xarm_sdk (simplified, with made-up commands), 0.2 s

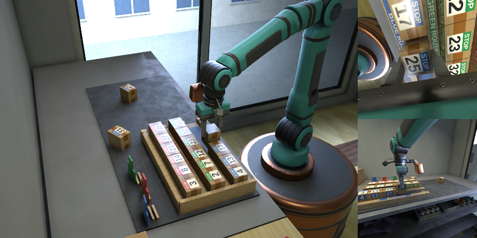R 511 312 104, 0 0 -100, 95 33 0, 49. Camera 677 1324 852, -4 -83 -56, -100 5 0
arm.set_servo_cartesian([511.3, 311.5, 104.5, 180.0, 0.2, 109.1])
arm.set_gripper_position(381)

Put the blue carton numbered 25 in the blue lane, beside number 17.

arm.set_servo_cartesian([510.5, 314.4, 95.8, 180.0, 0.2, 109.1])
arm.set_gripper_position(360)
